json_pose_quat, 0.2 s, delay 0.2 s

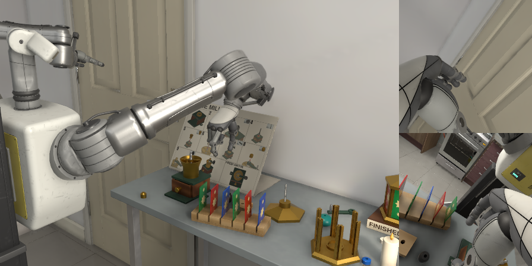R 579 -233 177, -1 0 -100, -100 6 1, 40, tips 12 11 131, 17 87 129, 7 47 80, -11 43 71. L 576 420 405, 94 -4 -33, -5 -100 -2, 104, tips 9 10 133, 25 -112 135, 7 -113 135, -11 -113 131. Base. Camera -516 -1054 690, 73 61 -31, 64 -77 0
{"right": {"position": [0.579, -0.233, 0.177], "rotation": [0.002, 0.684, -0.729, -0.004], "gripper": 0.040, "thumb": [0.012, 0.011, 0.131], "index": [0.017, 0.087, 0.129], "middle": [0.007, 0.047, 0.080], "ring": [-0.011, 0.043, 0.071]}, "left": {"position": [0.576, 0.420, 0.405], "rotation": [0.008, 0.814, -0.025, 0.580], "gripper": 0.104, "thumb": [0.009, 0.010, 0.133], "index": [0.025, -0.112, 0.135], "middle": [0.007, -0.113, 0.135], "ring": [-0.011, -0.113, 0.131]}, "base": [0.000, 0.000, 0.000]}

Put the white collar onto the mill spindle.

{"right": {"position": [0.595, -0.331, 0.176], "rotation": [0.005, 0.800, -0.600, 0.003], "gripper": 0.023, "thumb": [0.015, 0.024, 0.123], "index": [0.016, 0.079, 0.123], "ring": [-0.011, 0.044, 0.071]}}
